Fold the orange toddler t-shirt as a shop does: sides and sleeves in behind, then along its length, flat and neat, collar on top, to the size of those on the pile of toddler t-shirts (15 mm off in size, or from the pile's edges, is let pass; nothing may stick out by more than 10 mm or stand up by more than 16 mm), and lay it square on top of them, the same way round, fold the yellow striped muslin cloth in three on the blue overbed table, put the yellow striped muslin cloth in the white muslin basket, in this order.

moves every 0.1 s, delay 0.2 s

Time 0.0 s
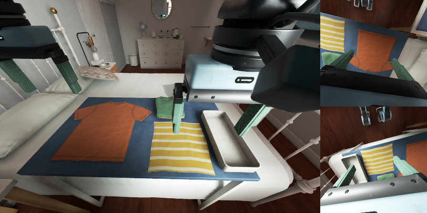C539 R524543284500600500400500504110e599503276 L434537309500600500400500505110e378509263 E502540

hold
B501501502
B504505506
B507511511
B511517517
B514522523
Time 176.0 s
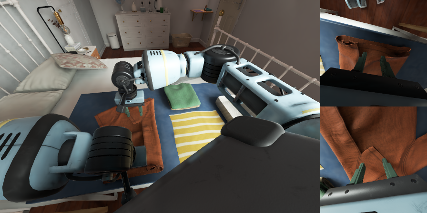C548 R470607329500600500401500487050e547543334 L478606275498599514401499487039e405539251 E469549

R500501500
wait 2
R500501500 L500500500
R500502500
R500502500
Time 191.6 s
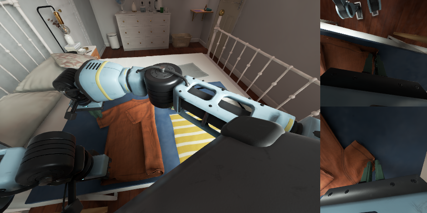C548 R425608329495599510401497487005e503546310 L455609266507600501401507487004e384545228 E469549

L500503500500500500497
L500502500
hold
hold
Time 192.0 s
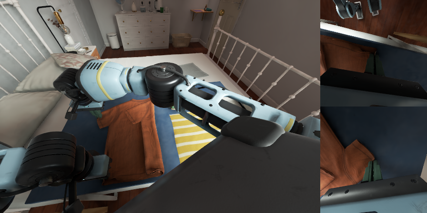C548 R425608329495599510401496487003e504546311 L455609266507600501401507487003e384545228 E469549

R501499501500500501506 L500501500500500501500
R502494501500500502500 L500499500499500503506
R503489501499500503500 L501498500499500504500
R503486501499500504500 L502497500500500504500
R505485501500500505500 L502495500500500504500
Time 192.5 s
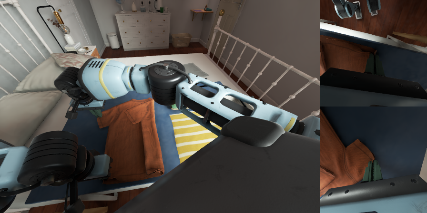C548 R426606329493599510401494487003e507545313 L455608266504600500401504487003e385544230 E469549

R507484501500500505500 L502494500499500504500
R509483501499500505500 L503494501499500504500
R511482501499500506500 L504494501499500505500
R514482502499500506500 L505493501499500506500
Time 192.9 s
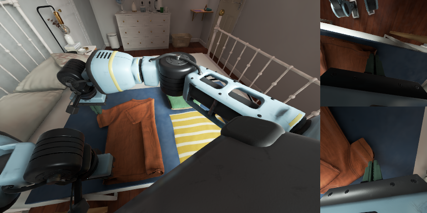C548 R429599329485598509402486487003e514542320 L456606266498600499401498487003e388541234 E469549

R516482503499500506500 L506493501500500506500
R519482503499500507500 L507494501500500506500
R521483503499500507500 L508494500499500507500
R524486503498500507500 L509494501499500507500
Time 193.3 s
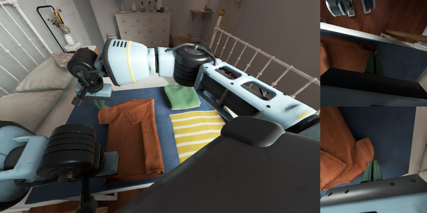C548 R436591330475597508404476487003e527539327 L459603266489599499401489487003e393538240 E469549

R525488503498500507500 L509494501499500507500
R527490504499500508500 L509496501499500507500
R528493504499500508500 L510497501499500507500
R528497504499500507500 L511497501499500507500
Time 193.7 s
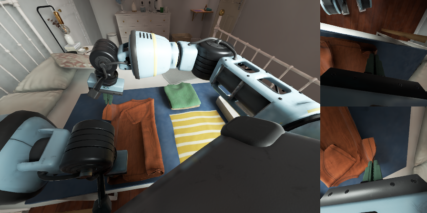C548 R447586331464593506407465488003e543538333 L463601267478598497403478487003e401535248 E469549

R528500504499500507500 L510498502499500507500
R527503504499500508500 L510500502499500507500e521490514
R526506504499500508500 L510501501499501507500e522486513
R524509504499500507500 L509502501499501507500e524488513
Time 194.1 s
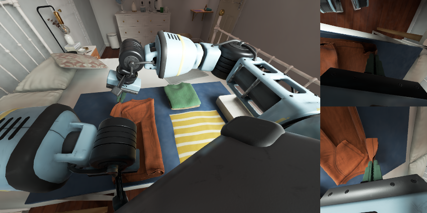C548 R459586333454589505412455488003e561542335 L467600268468595496406468488003e410532255 E469549

R522512503499500507500 L508503501499500506500e523493511
R519513503499500507500 L507503501499500506500e520496510
R517514502499500506500 L506503500499500506500e517497508
R515516502499500506500 L505504500500500505500e517498507
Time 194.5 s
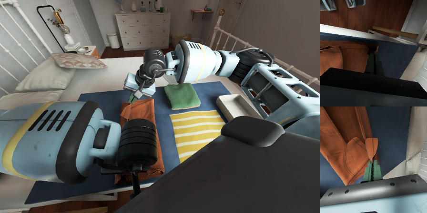C548 R469590334444583503417445489003e576547334 L470601268459591495410459489003e420529259 E469549

R513517502499500506500 L504505501500500505500e518494506
R510514502500500506500 L504504501499500505500e517491505
R508515501500500505500e514506495 L503505500499500505500e517494505
R506514501500500504500 L502504500500500504500e513498504
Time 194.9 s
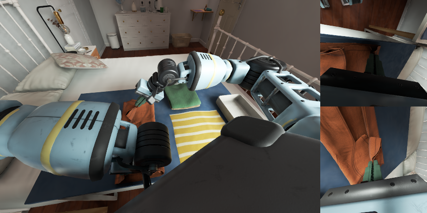C548 R475596335437578502422438490003e586551331 L473602268452587494413452489003e428525262 E469549

R504513500499500504500 L502504500500500503500e509499503
R503512500499500503500 L501504500499500503500e509502503
R502509501500500503500 L501503500499500503500
R501505501
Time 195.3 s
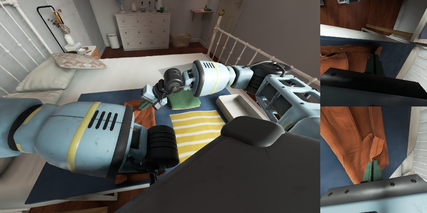C548 R477602335433574502426433491003e590554330 L473605268447585493416447490003e433526264 E469549

hold
hold
hold
hold
hold
